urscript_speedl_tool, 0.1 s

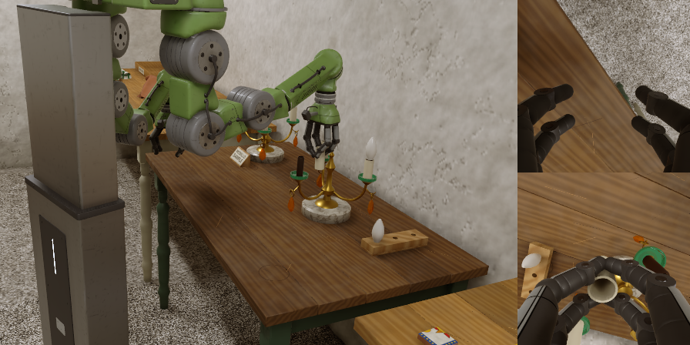R 205 462 1459, 0 100 0, -72 0 69, 0, tips 20 -4 147, 18 7 147, -18 1 145, -18 -6 145. L -297 598 1810, 0 100 0, -98 0 21, 63, tips 19 40 147, 18 -39 146, -18 -40 147, -18 40 146. Base. Camera 722, 2 34 94, 100 -5 0

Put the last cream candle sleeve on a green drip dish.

speedl(in_tool([-0.005, 0.032, -0.011, 0.05, 0.00, -0.05]), a=5) # right
rq_move(255) # right
set_thumb([0.000, 0.000, 0.000]) # right
set_index([0.000, 0.000, 0.000]) # right
set_middle([0.000, 0.000, 0.000]) # right
set_ring([0.000, 0.000, 0.000]) # right
speedl(in_tool([-0.003, 0.002, 0.002, 0.00, 0.00, 0.00]), a=5) # left
rq_move(126) # left
set_thumb([0.000, 0.000, 0.000]) # left
set_index([0.000, 0.000, 0.000]) # left
set_middle([0.000, 0.000, 0.000]) # left
set_ring([0.000, 0.000, 0.000]) # left
set_base([0.000, 0.000, 0.00])
